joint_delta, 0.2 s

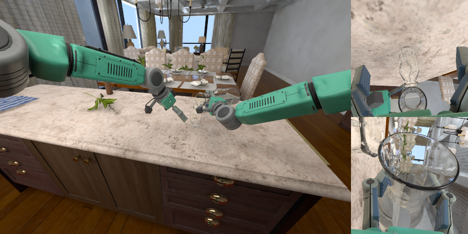R joints 112 20 42 88 -5 50 53, 775 -163 144, 98 17 -4, 6 -10 99, 53. L joints 119 5 48 68 -40 -39 -12, 676 -3 104, 32 -42 -85, 79 62 0, 116. Torso joints 298. Base. Head 0 30. Camera 138 -2 406, 86 0 -51, 0 -100 0

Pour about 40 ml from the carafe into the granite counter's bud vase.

R503498495502496507492490 L502501499503500502501500 B500500500
